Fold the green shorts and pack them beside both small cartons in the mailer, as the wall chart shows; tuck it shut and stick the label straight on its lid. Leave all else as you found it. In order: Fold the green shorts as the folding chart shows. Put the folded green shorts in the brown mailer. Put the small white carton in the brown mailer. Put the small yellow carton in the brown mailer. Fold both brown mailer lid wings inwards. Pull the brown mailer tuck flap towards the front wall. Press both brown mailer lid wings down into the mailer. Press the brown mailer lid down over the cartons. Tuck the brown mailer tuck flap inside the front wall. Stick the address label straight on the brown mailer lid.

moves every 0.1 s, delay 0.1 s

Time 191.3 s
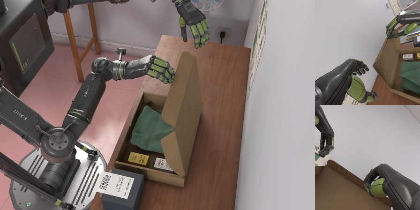C547 R508681452586547478545412488001t515546622i521561625m504563625r488558622l473561609e426695395 L529683502515596475451529582065t515494624i521413625m503413625r488412622l472410609e457674576

Rt502512495i499493497m500495498
Rt503523490i499486495m500492497
Rt503519491
Rt502510494i500492497m500496498
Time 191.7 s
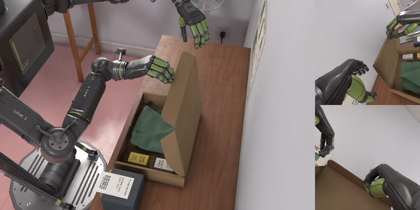C547 R508681452586547478545411488000t515553619i521559624m504562624r488558622l473561609e426695395 L529683502515596475451529582065t515494624i521413625m503413625r488412622l472410609e457674576

Rt501500499i500496499m500498499
Rt500491502i500501500m500501500
Rt500489503i500503501
Rt500491503
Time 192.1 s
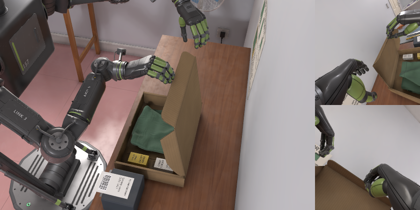C547 R508681452586547478545412488000t515548620i521560624m504563624r488558622l473561609e426695395 L529683502515596475451529582065t515494624i521413625m503413625r488412622l472410609e457674576

Rt501504499i500496499m500497499
Rt503518493i500490497m500494498
Rt503522490i500488495m500493497
Rt502515492i499490496m500495498
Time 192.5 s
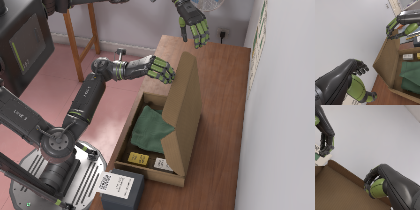C547 R508681452586547478545412488000t516549620i521559624m504562624r488558622l473561609e426695395 L529683502515596475451529582065t515494624i521413625m503413625r488412622l472410609e457674576

Rt501504498i499494498m500497499
Rt501495502i500499500m500500501
Rt500487505i500503502m500502501
Ri500503501
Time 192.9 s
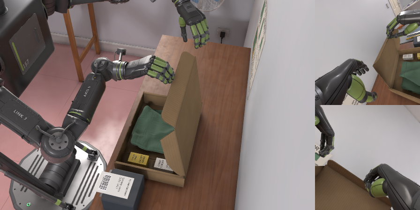C547 R508681452586547478545412488000t515551619i521560624m504562625r488558622l473561609e426695395 L529683502515596475451529582065t515494624i521413625m503413625r488412622l472410609e457674576

Rt500497501i500499500m500499500
Rt502512494i500493497m500495498
Rt503523489i499487495m501492497
Rt503518491
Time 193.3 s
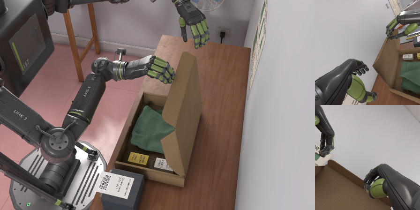C547 R508681452586547478545412488000t515552618i521559624m504561624r488558622l473561609e426695395 L529683502515596475451529582065t515494624i521413625m503413625r488412622l472410609e457674576

Rt502509496i499492498m500496499
Rt501499500i500497499m500499499
Rt500491504i500501501m500501501
Rt500488504i500503501m500502500
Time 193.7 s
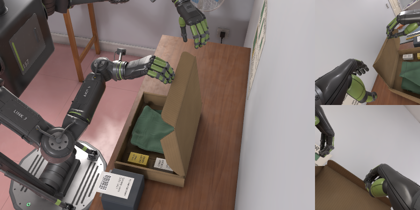C547 R508681452586547478545412488000t515552619i521560624m504562624r488558622l473561609e426695395 L529683502515596475451529582065t515494624i521413625m503413625r488412622l472410609e457674576

hold
Rt501504498i500496499m500497499
Rt502518493i500490497m500493498
Rt503522490i499487495m500492497
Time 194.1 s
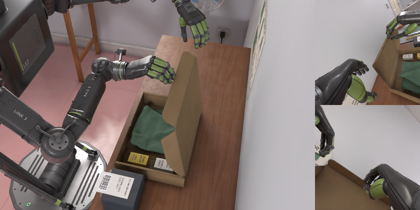C547 R508681452586547478545412488001t515546621i521561625m504563625r488558622l473561609e426695395 L529683502515596475451529582065t515494624i521413625m503413625r488412622l472410609e457674576

Rt502515493
Rt502504498i499494498m500497499
Rt501495502i500499500m501500500
Rt500487504i500503501m500502500
Ri500503501m500502500
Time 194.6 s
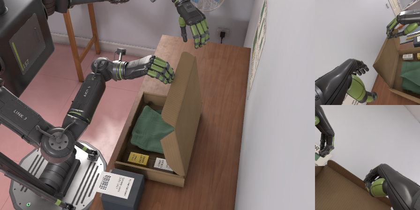C547 R508681452586547478545412488000t515552619i521559624m504562624r488558622l473561609e426695395 L529683502515596475451529582065t515494624i521413625m503413625r488412622l472410609e457674576

Rt501496501i500500501m500499500
Rt502512496i500493498m500495499
Rt503522490i500487495m500492497
hold
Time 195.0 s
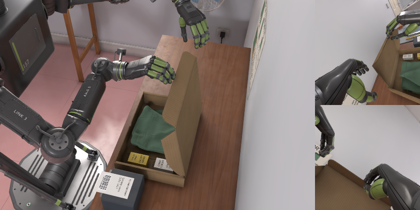C547 R508681452586547478545412488000t516549620i521560625m504562625r488558622l473561609e426695395 L529683502515596475451529582065t515494624i521413625m503413625r488412622l472410609e457674576

Rt502509495i499492497m500496498
Rt501499500i499497499m500499500
Rt500491504i500502501m500501501
Rt500488504i500504501m500502501
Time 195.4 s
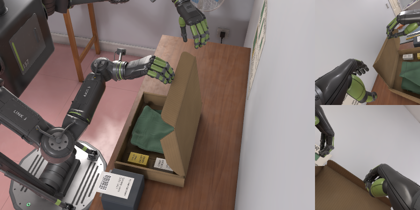C547 R508681452586547478545412488000t515553618i521559624m504561624r488558622l473561609e426695395 L529683502515596475451529582065t515494624i521413625m503413625r488412622l472410609e457674576

Ri500503501
R499502499500500499500t501505498i500496499m500497499
R499505499499500496500t503518492i499489496m500493497e499501499
R500508499498500493500t503521490i499487495m500492497
